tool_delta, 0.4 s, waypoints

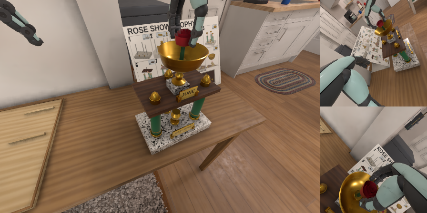R 46 74 255, -1 100 -2, -44 2 90, 43, tips 13 11 104, 20 67 105, 5 67 105. L -210 64 127, 3 100 0, -55 2 -84, 81, tips 12 25 95, 18 -103 96, 4 -103 97. Base. Head 0 21. Camera 374, 0 73 68, 100 0 0

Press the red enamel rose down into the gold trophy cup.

R500500501500500500493t500506500i500495500m500495500 L500500500t500500500i500500500m500500500 B500500500
